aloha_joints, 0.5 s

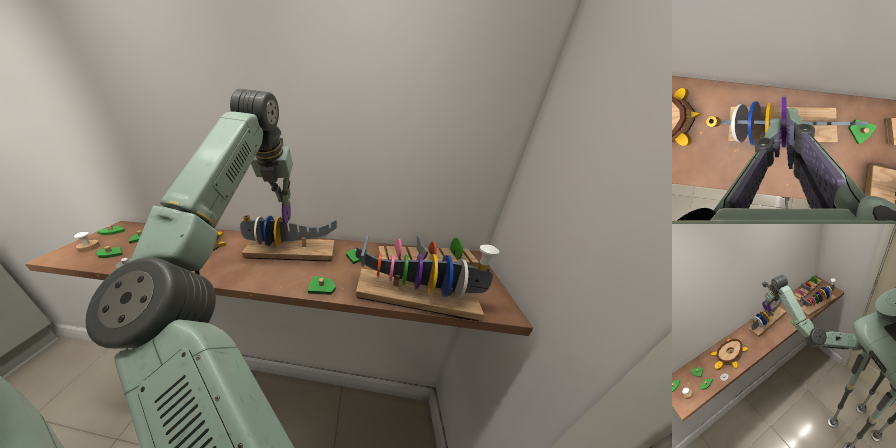R joints -83 108 59 65 92 99 -13, 678 476 202, 41 21 -89, 45 -89 0, 5. Torso joints 603. Base. Head 30 28. Camera 235 46 427, 77 45 -46, 50 -86 0
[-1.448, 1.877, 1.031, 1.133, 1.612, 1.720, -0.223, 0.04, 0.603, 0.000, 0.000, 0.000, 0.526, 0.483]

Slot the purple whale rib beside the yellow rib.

[-1.479, 1.804, 1.030, 1.231, 1.646, 1.697, -0.259, 0.00, 0.604, 0.000, 0.000, 0.000, 0.526, 0.483]
